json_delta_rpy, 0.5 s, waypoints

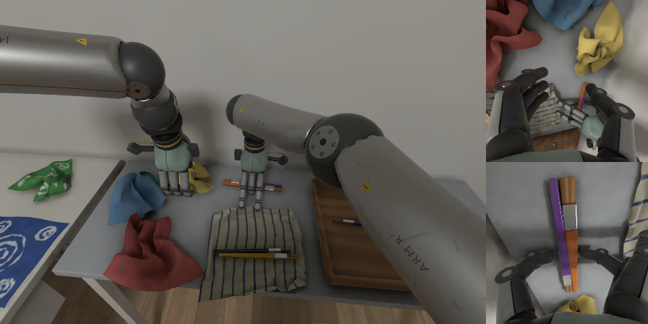R 660 21 1, -5 -1 -100, -100 6 5, 36, tips 0 -28 129, 23 102 129, 0 26 130, -23 99 133. L 552 191 133, 26 1 -97, 97 -2 26, 60, tips 0 40 145, 23 -38 147, 0 -38 147, -23 -38 147. Base. Camera 139 9 551, 75 7 -66, 9 -100 0

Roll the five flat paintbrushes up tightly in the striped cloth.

{"right": {"position": {"x": -0.8, "y": 0.2, "z": -0.9}, "rotation": {"roll": 0.0, "pitch": 0.2, "yaw": 0.0}, "grip": 0.17, "thumb": {"thumb_x": 0.0, "thumb_y": 5.4, "thumb_z": -0.1}, "index": {"index_x": 0.0, "index_y": -0.1, "index_z": -0.1}, "middle": {"middle_x": 0.0, "middle_y": -4.9, "middle_z": 0.1}, "ring": {"ring_x": 0.0, "ring_y": 4.0, "ring_z": -3.0}}, "left": {"position": {"x": 0.1, "y": 0.1, "z": -0.2}, "grip": 0.48, "thumb": {"thumb_x": 0.0, "thumb_y": 0.4, "thumb_z": 0.0}, "index": {"index_x": 0.0, "index_y": 0.3, "index_z": 0.0}, "middle": {"middle_x": 0.0, "middle_y": -0.3, "middle_z": 0.0}, "ring": {"ring_x": 0.0, "ring_y": -0.3, "ring_z": 0.0}}}
